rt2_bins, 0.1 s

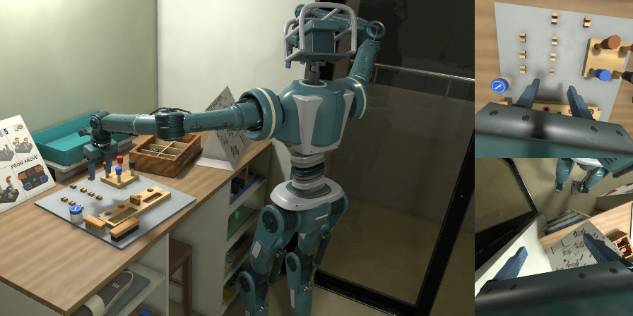R 329 -172 472, 0 1 -100, -34 94 1, 110. L 343 678 126, 14 4 -99, 29 -96 0, 55. Base. Camera -1042 1043 869, 74 -51 -43, -54 -84 7

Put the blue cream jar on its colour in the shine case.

0 128 128 128 128 128 128 0 116 143 125 129 127 137 128 128 128 128
